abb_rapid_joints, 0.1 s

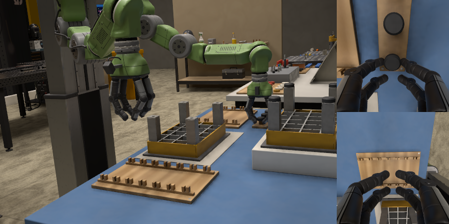R joints 33 -17 75 55 118 150 -96, 424 -422 195, 0 0 -100, -100 0 0, 10, tips 18 -13 146, 18 13 147, -18 13 146, -18 -13 146. L joints 2 17 31 40 146 107 -36, 586 214 32, 0 0 -100, 100 0 0, 28, tips 19 21 148, 18 -23 148, -18 -17 147, -18 18 147. Torso joints 811. Base. Camera 917 -1166 385, -46 86 -21, 89 45 -7
T_ROB_R: MoveAbsJ [33.2,-16.7,75.5,55.3,117.8,150.4,-95.5], vmax, fine, tool0;
T_ROB_R: g_MoveTo 10.1;
T_ROB_R: Set_thumb [18.4,-13.2,146.2];
T_ROB_R: Set_index [18.4,12.8,146.6];
T_ROB_R: Set_middle [-18.4,13.0,146.4];
T_ROB_R: Set_ring [-18.4,-12.8,146.5];
T_ROB_L: MoveAbsJ [2.1,17.2,31.1,40.1,146.2,107.0,-36.1], vmax, fine, tool0;
T_ROB_L: g_MoveTo 28.0;
T_ROB_L: Set_thumb [18.8,20.7,148.2];
T_ROB_L: Set_index [18.4,-23.3,148.0];
T_ROB_L: Set_middle [-18.4,-16.8,146.6];
T_ROB_L: Set_ring [-18.4,18.1,146.7];
Set_torso [811.3];
Set_base [0.0,0.0,0.0];

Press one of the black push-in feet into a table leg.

T_ROB_R: g_MoveTo 9.8;
T_ROB_R: Set_thumb [18.4,-13.3,146.2];
T_ROB_R: Set_index [18.4,12.6,146.8];
T_ROB_R: Set_middle [-18.4,12.2,146.6];
T_ROB_R: Set_ring [-18.4,-12.4,146.6];
T_ROB_L: MoveAbsJ [2.1,17.2,31.0,40.1,146.3,106.9,-36.1], vmax, fine, tool0;
T_ROB_L: g_MoveTo 12.5;
T_ROB_L: Set_thumb [18.8,4.4,141.6];
T_ROB_L: Set_index [18.4,-3.9,139.9];
T_ROB_L: Set_middle [-18.4,-2.5,139.6];
T_ROB_L: Set_ring [-18.4,1.5,139.8];
Set_base [-0.1,0.0,0.0];
